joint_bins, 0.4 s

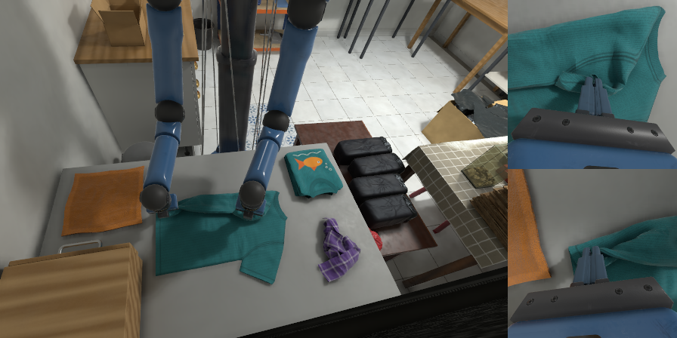R joints -5 26 66 -4 -111 -12, 515 -192 35, -33 -9 -94, -27 96 0, 3. L joints -13 22 75 0 -109 3, 507 114 43, -21 4 -98, 18 98 0, 3. Torso joints 700. Base. Camera 933 63 900, -59 5 -81, -5 99 10

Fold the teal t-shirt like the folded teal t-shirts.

127 135 113 127 130 129 0 129 140 101 127 132 120 2 128 128 128 128
